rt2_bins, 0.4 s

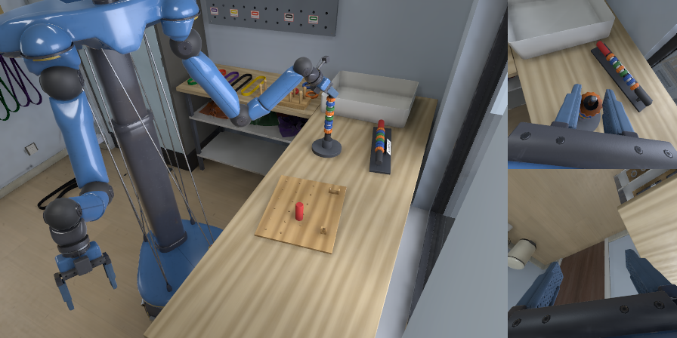R 548 -417 241, 35 -15 -93, 3 99 -15, 94. L 344 735 305, 13 70 -70, 98 -18 0, 34. Base. Camera 1205 -366 1003, -62 47 -63, 64 77 -6

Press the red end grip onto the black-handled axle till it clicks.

0 128 128 128 128 128 128 0 129 92 137 128 128 128 163 128 128 128
